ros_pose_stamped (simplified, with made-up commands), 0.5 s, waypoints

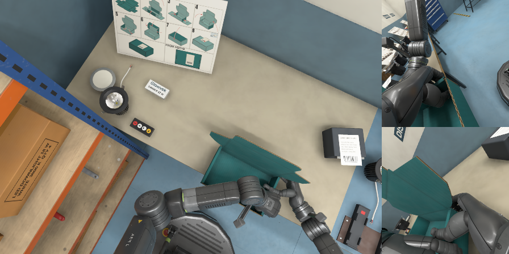R 533 -43 826, -10 99 -14, 99 8 -15, 61, tips 27 7 124, 21 83 125, 4 83 125, -13 83 121, -27 86 109. L 427 -70 787, 0 0 -100, 0 100 0, 3, tips 17 -40 122, 25 -58 125, 5 -59 124, -13 -59 121, -27 -60 109. Base. Camera 367 205 1762, 20 10 -97, 48 -88 1
right_pose: {position: {x: 0.5326, y: -0.0427, z: 0.8264}, orientation: {x: -0.546, y: -0.519, z: -0.405, w: 0.518}}
right_gripper: {position: 0.0606}
right_thumb: {thumb_x: 0.0271, thumb_y: 0.0075, thumb_z: 0.1242}
right_index: {index_x: 0.0208, index_y: 0.0830, index_z: 0.1252}
right_middle: {middle_x: 0.0038, middle_y: 0.0832, middle_z: 0.1252}
right_ring: {ring_x: -0.0129, ring_y: 0.0833, ring_z: 0.1215}
right_little: {little_x: -0.0271, little_y: 0.0856, little_z: 0.1092}
left_pose: {position: {x: 0.4266, y: -0.0697, z: 0.7875}, orientation: {x: -0.001, y: 1.000, z: 0.001, w: 0.002}}
left_gripper: {position: 0.0033}
left_thumb: {thumb_x: 0.0166, thumb_y: -0.0401, thumb_z: 0.1222}
left_index: {index_x: 0.0253, index_y: -0.0580, index_z: 0.1246}
left_middle: {middle_x: 0.0051, middle_y: -0.0588, middle_z: 0.1236}
left_ring: {ring_x: -0.0126, ring_y: -0.0593, ring_z: 0.1206}
left_little: {little_x: -0.0267, little_y: -0.0598, little_z: 0.1087}
base: {forward: 0.0000, left: 0.0000, turn_left: 0.000}

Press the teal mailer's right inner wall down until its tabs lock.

right_pose: {position: {x: 0.5305, y: -0.0443, z: 0.8120}, orientation: {x: -0.548, y: -0.519, z: -0.408, w: 0.514}}
right_gripper: {position: 0.0466}
right_thumb: {thumb_x: 0.0062, thumb_y: 0.0128, thumb_z: 0.1240}
right_index: {index_x: 0.0208, index_y: 0.0832, index_z: 0.1252}
right_middle: {middle_x: 0.0039, middle_y: 0.0826, middle_z: 0.1253}
right_ring: {ring_x: -0.0129, ring_y: 0.0830, ring_z: 0.1215}
left_pose: {position: {x: 0.4258, y: -0.0688, z: 0.7860}, orientation: {x: -0.001, y: 1.000, z: 0.002, w: 0.000}}
left_gripper: {position: 0.0000}
left_thumb: {thumb_x: 0.0200, thumb_y: -0.0713, thumb_z: 0.1055}
left_index: {index_x: 0.0194, index_y: -0.0365, index_z: 0.1144}
left_middle: {middle_x: 0.0050, middle_y: -0.0485, middle_z: 0.1187}
left_ring: {ring_x: -0.0124, ring_y: -0.0561, ring_z: 0.1196}
left_little: {little_x: -0.0276, little_y: -0.0586, little_z: 0.1087}
